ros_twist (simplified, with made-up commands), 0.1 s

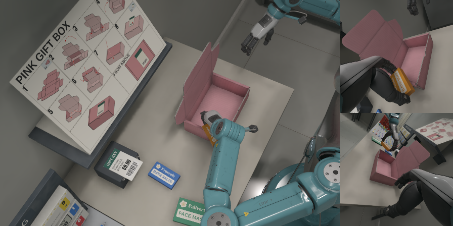R 463 -228 150, 5 8 -100, 48 87 10, 69, tips 15 5 124, 21 89 125, 4 89 125. L 454 139 123, 0 0 -100, -82 58 0, 74, tips 15 -3 125, 21 -91 125, 4 -92 125. Base. Camera 218 701 1377, 28 -39 -88, -87 -49 -7

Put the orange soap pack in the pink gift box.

right_twist: {linear: {x: 0.000, y: 0.000, z: 0.000}, angular: {x: 0.00, y: 0.00, z: 0.00}}
right_gripper: {position: 0.070}
right_thumb: {thumb_x: 0.000, thumb_y: 0.000, thumb_z: 0.000}
right_index: {index_x: 0.000, index_y: 0.000, index_z: 0.000}
right_middle: {middle_x: 0.000, middle_y: 0.000, middle_z: 0.000}
left_twist: {linear: {x: 0.064, y: -0.118, z: -0.005}, angular: {x: -0.02, y: 0.00, z: 0.98}}
left_gripper: {position: 0.059}
left_thumb: {thumb_x: 0.000, thumb_y: 0.000, thumb_z: 0.000}
left_index: {index_x: 0.000, index_y: 0.000, index_z: 0.000}
left_middle: {middle_x: 0.000, middle_y: 0.000, middle_z: 0.000}
cmd_vel: {linear: {x: 0.000, y: 0.000}, angular: {z: 0.00}}
